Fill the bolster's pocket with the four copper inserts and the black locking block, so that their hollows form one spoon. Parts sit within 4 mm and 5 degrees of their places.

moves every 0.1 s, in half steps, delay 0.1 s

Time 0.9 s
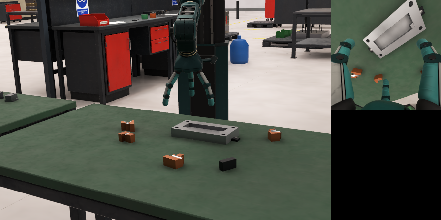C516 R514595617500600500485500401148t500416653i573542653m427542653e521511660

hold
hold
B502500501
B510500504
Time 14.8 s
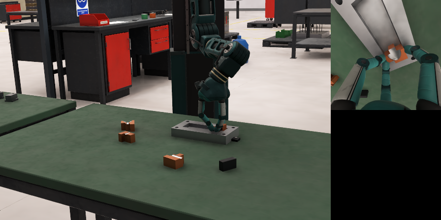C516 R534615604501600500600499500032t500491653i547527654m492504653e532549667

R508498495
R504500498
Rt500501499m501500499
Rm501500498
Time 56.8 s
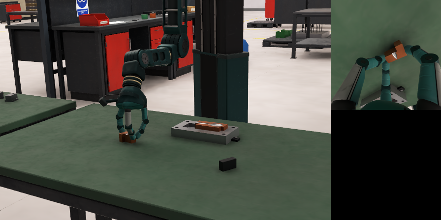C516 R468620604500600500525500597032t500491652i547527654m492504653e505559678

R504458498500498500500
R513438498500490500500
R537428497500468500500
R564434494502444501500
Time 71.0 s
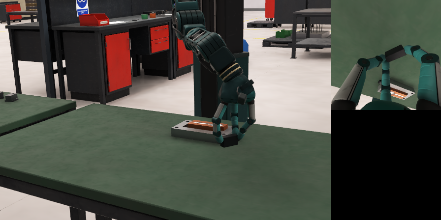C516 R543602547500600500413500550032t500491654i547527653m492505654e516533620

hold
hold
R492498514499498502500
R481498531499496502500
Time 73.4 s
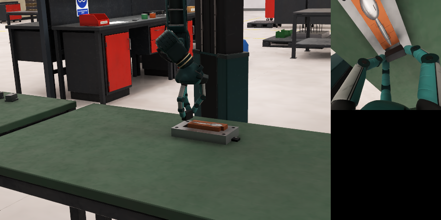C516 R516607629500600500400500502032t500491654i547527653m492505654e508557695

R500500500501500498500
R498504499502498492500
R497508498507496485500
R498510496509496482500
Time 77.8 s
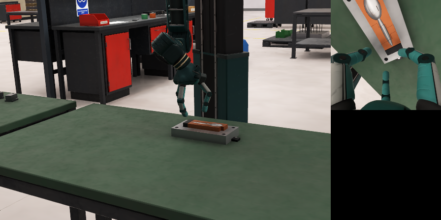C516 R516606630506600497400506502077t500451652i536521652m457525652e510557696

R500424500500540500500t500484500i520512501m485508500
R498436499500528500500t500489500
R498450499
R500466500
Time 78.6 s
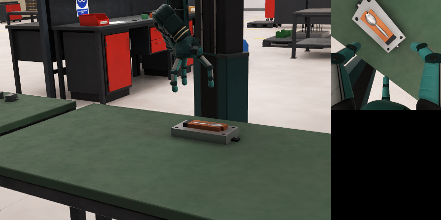C516 R516585630505600495404506528124t500429653i561535653m439535653e510557696

hold
hold
hold
hold
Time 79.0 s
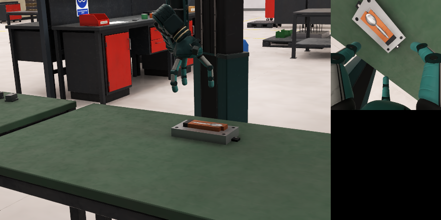C516 R516585630505600495404506528124t500429653i561535653m439535653e510557696

hold
hold
hold
hold
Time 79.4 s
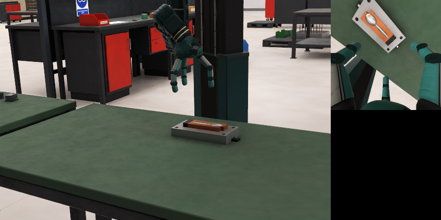C516 R516585630505600495404506528124t500429653i561535653m439535653e510557696

done
